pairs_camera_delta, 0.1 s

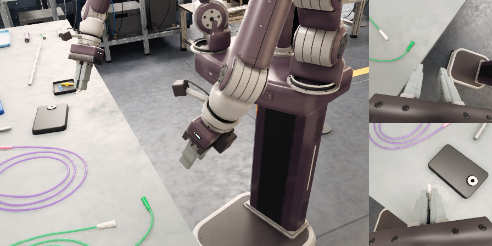R -323 -117 1103, -20 98 3, -91 -19 38, 8. L 17 68 726, -34 61 72, 65 -40 65, 30. Base. Camera 570, -4 -85 -53

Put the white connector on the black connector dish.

R: position x=-30 y=-23 z=+48 rotation rx=+1.0 ry=+6.1 rz=+3.4 grip=-8 | L: position x=+20 y=-9 z=-3 rotation rx=+1.7 ry=-3.5 rz=-1.1 | base forward=+0 left=+0 turn_left=+0.0
